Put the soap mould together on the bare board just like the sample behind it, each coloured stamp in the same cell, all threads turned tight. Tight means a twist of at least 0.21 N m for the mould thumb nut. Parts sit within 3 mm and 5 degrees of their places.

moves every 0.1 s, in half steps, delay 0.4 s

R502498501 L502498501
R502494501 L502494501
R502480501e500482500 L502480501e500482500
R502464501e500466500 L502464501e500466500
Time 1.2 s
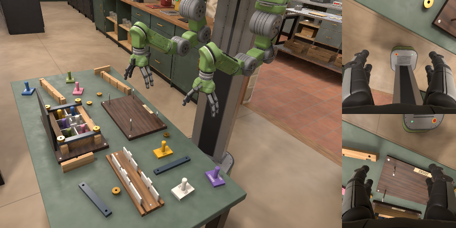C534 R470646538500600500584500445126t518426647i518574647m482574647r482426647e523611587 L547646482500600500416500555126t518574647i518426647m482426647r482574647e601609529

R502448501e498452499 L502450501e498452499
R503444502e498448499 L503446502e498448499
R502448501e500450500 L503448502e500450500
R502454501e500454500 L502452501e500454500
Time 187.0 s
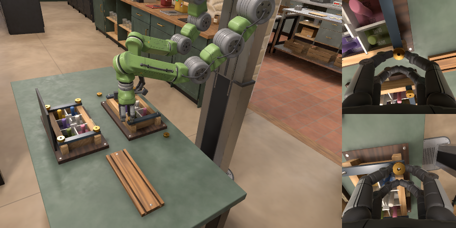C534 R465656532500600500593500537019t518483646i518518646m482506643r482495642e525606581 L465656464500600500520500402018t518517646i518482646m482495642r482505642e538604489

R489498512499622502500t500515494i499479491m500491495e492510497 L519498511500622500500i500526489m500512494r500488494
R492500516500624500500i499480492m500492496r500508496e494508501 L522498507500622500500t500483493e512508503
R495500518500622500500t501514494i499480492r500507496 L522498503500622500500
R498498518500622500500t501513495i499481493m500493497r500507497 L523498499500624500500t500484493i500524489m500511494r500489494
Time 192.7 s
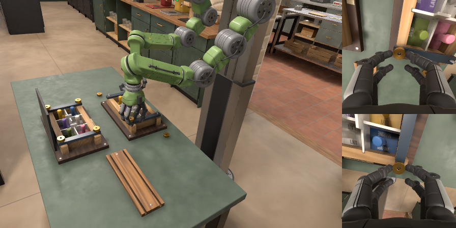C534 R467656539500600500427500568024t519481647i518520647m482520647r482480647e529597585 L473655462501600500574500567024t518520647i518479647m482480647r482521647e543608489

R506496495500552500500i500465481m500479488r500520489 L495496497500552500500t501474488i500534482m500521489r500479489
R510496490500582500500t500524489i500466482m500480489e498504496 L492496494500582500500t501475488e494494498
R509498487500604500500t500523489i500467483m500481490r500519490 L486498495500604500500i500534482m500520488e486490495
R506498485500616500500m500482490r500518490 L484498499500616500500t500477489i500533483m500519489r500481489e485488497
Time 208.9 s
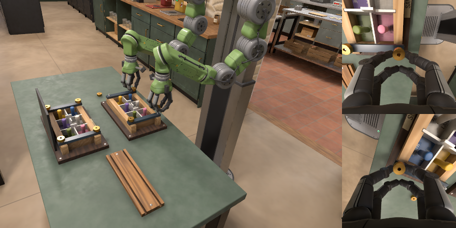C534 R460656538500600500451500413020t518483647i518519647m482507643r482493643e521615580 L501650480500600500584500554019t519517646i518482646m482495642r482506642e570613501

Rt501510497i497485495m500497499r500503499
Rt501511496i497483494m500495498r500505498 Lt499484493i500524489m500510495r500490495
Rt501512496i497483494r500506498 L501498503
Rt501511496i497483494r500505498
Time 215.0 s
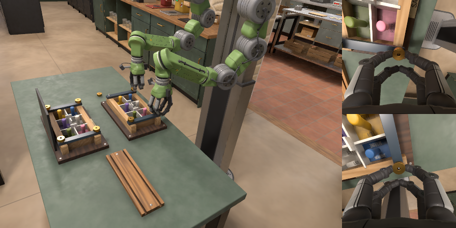C534 R468656537500600500467500595019t516483647i518518647m482506642r482494642e529602585 L501655481500600500575500566019t518517646i518481646m482495642r482506642e572615502

R494498498499520502500t502512495i499483493m500496498r500504498 Li498525488
R493498500500516500500i499485494m500497499r500503499 Li498525488
Rt502511496i498486495 Li498525489
Rt502510496i498486495m500498499r500502499 Lt500486494i498525489r500491495
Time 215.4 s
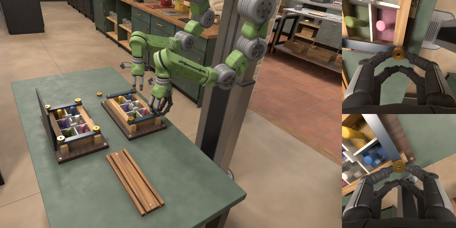C534 R470656536500600500494500600017t517484647i518518646m482506642r482494642e529603585 L502655481500600500575500566019t519516646i518481646m482495642r482506642e572615502

R492498502501500503500i498487495 Li498525489m500509496
Ri498487495m500498499r500502499 Li498525489
Rt501507497i498490496m500499499r500501499 Li498525489
Rt501502499i499496499m500499500r500501500 Li498525488
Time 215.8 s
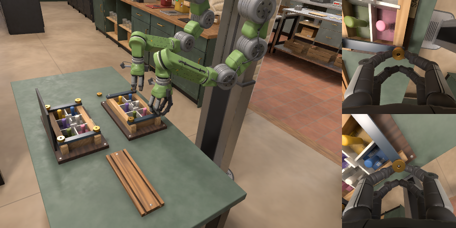C534 R470656535501600499505500600017t517484647i518517646m482506643r482494643e528603584 L502655481500600500575500566019t519516646i518481646m482495642r482506642e572615502

Rt500499500i500501500m500501500r500499500 Li498525488
Rt500499500m500501500r500499500 Li498525488
Rt501498500i500501500m500502500r500498500 Li498525489m500510495
R498498503t501499499i500501499m500503500r500497500 Li498525489r500490495
Rt501496499i500504499m500508501r500492501 Lt500485494i498525489
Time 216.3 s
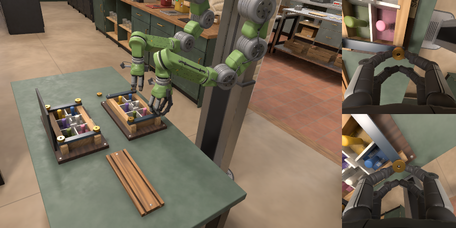C534 R470656535501600500505500600018t516484647i518518646m482507643r482493643e528603584 L502655481500600500575500566019t519516646i518481646m482494642r482506642e572615502

Rt501494499i500507499m500512502r500488502 Lt500484494i498526489m500511495
Rt502494500i500506500m500512503r500488503 Li498526489
Rt501498501i500502501m500509503r500491503 Li499526489
Rm500506502r500494502 Lt499485494i499525489m500510495
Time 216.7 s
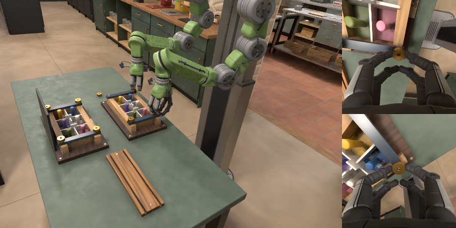C534 R468656536500600500505500600025t517479647i518521646m482509643r482491643e528603584 L501655481500600500575500566019t519517646i518481646m482495642r482506642e572615502

Rt500502500 Li499524489m500509496r500491496
Ri500499500 Lt500486494i499524490m500508496r500492496
Li499523490
Lt500487494i499523490
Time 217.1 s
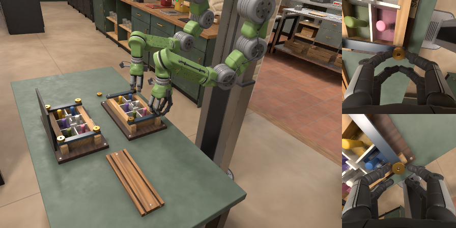C534 R469656536500600500505500600036t518474647i518526646m482522646r482478646e528603584 L501655481500600500575500566019t519516646i518481646m482495642r482506642e572615502

R504498501500498500500t500498500i500501500m500502500r500498500 L502498501499504502500i499523490m500507496r500493496
R513494506500480500500 L498498499499526502500i499523491
R518492510500456500500 L495498497500554500500i499523490m500508496r500492496
R509494516500426500500 L491498496500586500500t500485494i499525489m500510495r500490495
R493498517500408500500 L488498497500608500500t500484494i499526488m500511495r500489495
R487502515500414500500 L486498500500620500500t500484493i499527487
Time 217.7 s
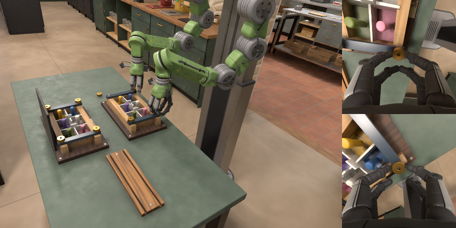C534 R469656536500600500503500600034t518475647i518525647m482525647r482475646e528603584 L501655481500600500577500564019t519517646i518481646m482495642r482506642e572615502

R489506509499436502500t500503500i500497500m500497500r500502500 L483498503500624500500i499527488
R496504507499464502500t500509500i500491500m500492500r500508500 L484498509500624500500t499485494i499526488m500510495
R501500503t500507500i500494500m500494500r500506500 L487498513500624500500i499525489r500490495
Rt500508498i500489497m500489497r500511497 L489498517500622500500
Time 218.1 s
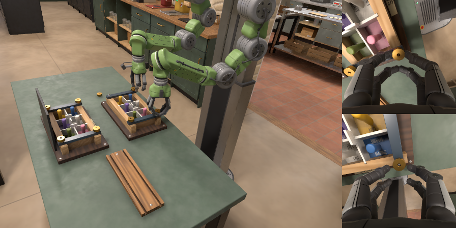C534 R469655538500600500452500588036t518474647i518526647m482526647r482474646e530601586 L499655480500600500600500506019t519516646i518481646m482495642r482506642e570613501

Rt500502500i500498500m500498500r500501500 L492498519500624500500t500486494i499524489m500509496r500491496
Rt500501500i500499500m500496500r500504500 L496498519500624500500i499523490m500508496
R502498501500502500500t500499500 L501498523500624500500i499523490r500492496
R501500498500508500500m500497501r500503501 L504498522500622500500i499522490
